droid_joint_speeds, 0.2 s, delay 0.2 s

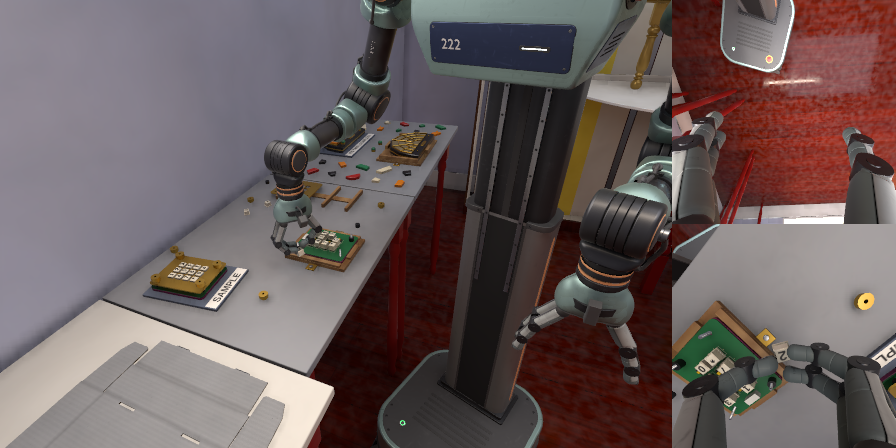R joints -23 26 112 24 -87 29, 300 -339 67, 1 0 -100, 94 -34 0, 6, tips 0 -15 130, 12 11 132, -12 6 130. L joints -28 5 128 4 -99 -75, 263 250 115, 0 0 -100, -21 98 0, 126, tips 0 75 145, 12 -74 147, -12 -74 147. Torso joints 924. Base. Camera 785 294 621, -59 -61 -53, -69 72 -6

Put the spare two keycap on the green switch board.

[-0.64, 0.62, 0.10, 0.27, 0.69, -0.38, 1.00, 0.000, 0.000, 0.000, 0.000, 0.000, 0.000, 0.000, 0.000, 0.000, 0.00, 0.01, 0.00, 0.01, 0.00, 0.00, 0.00, 0.000, 0.000, 0.000, 0.000, 0.000, 0.000, 0.000, 0.000, 0.000, -0.001, 0.000, 0.000, 0.00]
